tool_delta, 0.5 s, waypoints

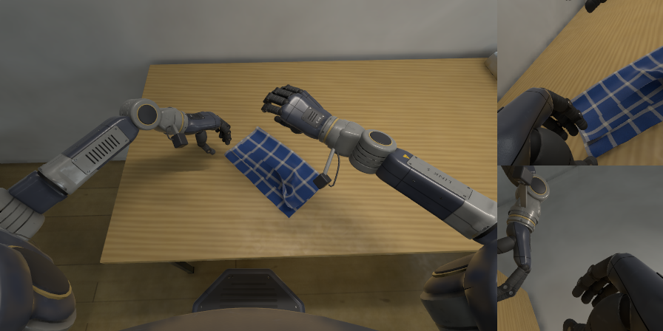R 59 452 403, -47 60 65, -68 -71 17, 28, tips 15 25 124, 21 69 125, 4 68 125, -12 69 121, -28 71 109. L -85 581 398, 26 96 -9, -76 14 -64, 34, tips 15 -22 124, 21 -71 126, 4 -72 125, -12 -72 122, -28 -74 109. Base. Head 0 60. Camera 1478, 0 87 50, 100 0 0

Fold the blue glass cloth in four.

R418408530543476513499t500500500i500500500m500500500l500500500 L500500500500500500499t500500500i500500500m500500500r499501500l500500500 B500500500 E500500
